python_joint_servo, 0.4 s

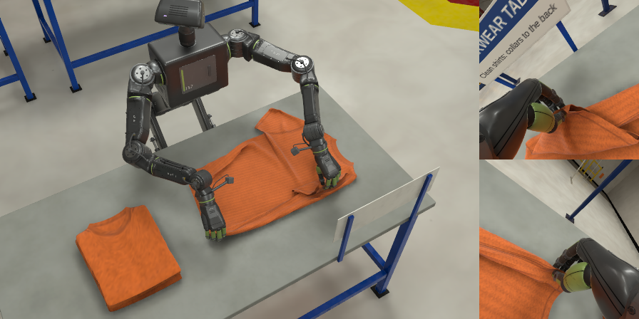R joints 64 31 -58 71 36 -67 43, 677 -228 45, 8 -1 -100, 99 -13 8, 0, tips 16 44 122, 20 57 126, 4 56 125, -12 51 122, -28 53 109. L joints 93 28 -106 59 -108 48 -134, 706 217 77, 4 0 -100, -100 -6 -4, 0, tips 16 -44 122, 22 -58 125, 3 -56 124, -13 -52 122, -28 -54 109. Torso joints 354. Base. Camera 1631 -672 1721, -56 31 -77, 50 87 -1
right.servo_j([1.117, 0.538, -1.008, 1.242, 0.626, -1.162, 0.749])
right.gripper.move(0.000)
right.move_thumb(0.016, 0.044, 0.122)
right.move_index(0.020, 0.057, 0.126)
right.move_middle(0.004, 0.056, 0.125)
right.move_ring(-0.012, 0.051, 0.122)
right.move_little(-0.028, 0.053, 0.109)
left.servo_j([1.625, 0.488, -1.851, 1.027, -1.880, 0.836, -2.332])
left.gripper.move(0.000)
left.move_thumb(0.016, -0.044, 0.122)
left.move_index(0.022, -0.058, 0.125)
left.move_middle(0.003, -0.056, 0.124)
left.move_ring(-0.013, -0.052, 0.122)
left.move_little(-0.028, -0.054, 0.109)
torso.move(0.354)
base.move(0.000, 0.000, 0.000)

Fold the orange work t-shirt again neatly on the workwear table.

right.servo_j([1.134, 0.584, -1.022, 1.322, 0.633, -1.156, 0.757])
right.move_thumb(0.018, 0.059, 0.115)
right.move_index(0.020, 0.044, 0.121)
right.move_middle(0.004, 0.051, 0.123)
right.move_ring(-0.012, 0.052, 0.122)
right.move_little(-0.028, 0.054, 0.109)
left.servo_j([1.704, 0.585, -1.851, 1.164, -1.935, 0.844, -2.287])
left.move_thumb(0.018, -0.059, 0.116)
left.move_index(0.020, -0.045, 0.121)
left.move_middle(0.004, -0.052, 0.122)
